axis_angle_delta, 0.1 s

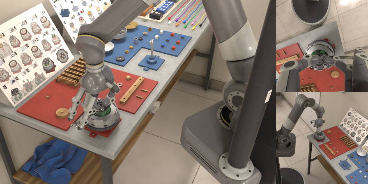R 427 294 109, 1 -7 -100, -11 99 -7, 9, tips 0 -17 158, 30 109 169, 0 15 161, -30 111 167. Base. Camera -366 689 862, 65 -45 -61, -57 -82 1

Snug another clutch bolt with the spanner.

position: 0.0 0.0 0.0; rotation: 1.00 0.02 -0.01 3.3; gripper: 0.0; thumb: 0.0 2.1 -1.4; index: 0.0 -0.1 0.0; middle: 0.0 -3.2 -2.4; ring: 0.0 -0.8 0.5
base: 0.0 0.0 0.0
